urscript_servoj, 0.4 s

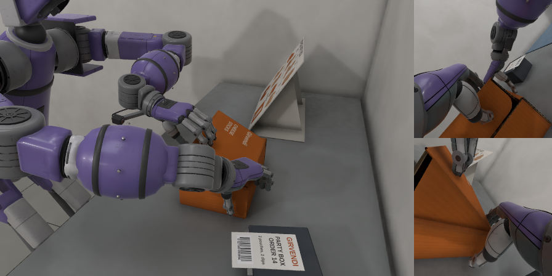R joints 113 28 -93 51 136 -44 -62, 694 -77 903, 14 27 -95, 44 84 31, 80, tips 15 -1 124, 21 95 125, 4 94 125, -12 95 122. L joints 119 25 -101 119 8 -81 84, 568 -36 982, 62 0 -78, -74 34 -59, 49, tips 15 -15 124, 21 -78 125, 4 -78 125, -12 -79 122. Torso joints 375. Base. Camera 794 -613 1336, -29 83 -47, 94 34 0
servoj([1.9787, 0.4877, -1.6219, 0.8980, 2.3795, -0.7719, -1.0879]) # right
rq_move(42) # right
set_thumb([0.015, -0.001, 0.124]) # right
set_index([0.021, 0.095, 0.125]) # right
set_middle([0.004, 0.094, 0.125]) # right
set_ring([-0.012, 0.095, 0.122]) # right
servoj([2.0823, 0.4332, -1.7584, 2.0841, 0.1448, -1.4145, 1.4715]) # left
rq_move(126) # left
set_thumb([0.015, -0.015, 0.124]) # left
set_index([0.021, -0.078, 0.125]) # left
set_middle([0.004, -0.078, 0.125]) # left
set_ring([-0.012, -0.079, 0.122]) # left
set_torso([0.375])
set_base([0.000, 0.000, 0.0000])

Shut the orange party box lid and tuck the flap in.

servoj([1.9782, 0.4865, -1.6215, 0.8952, 2.3795, -0.7743, -1.0910]) # right
rq_move(43) # right
set_index([0.022, 0.093, 0.126]) # right
set_middle([0.004, 0.095, 0.125]) # right
set_ring([-0.012, 0.096, 0.122]) # right
servoj([2.0610, 0.4304, -1.7833, 2.0870, 0.0740, -1.4289, 1.4902]) # left
rq_move(130) # left
set_thumb([0.016, -0.017, 0.124]) # left
set_index([0.022, -0.078, 0.125]) # left
set_ring([-0.012, -0.079, 0.121]) # left
set_base([0.000, 0.000, 0.0001])
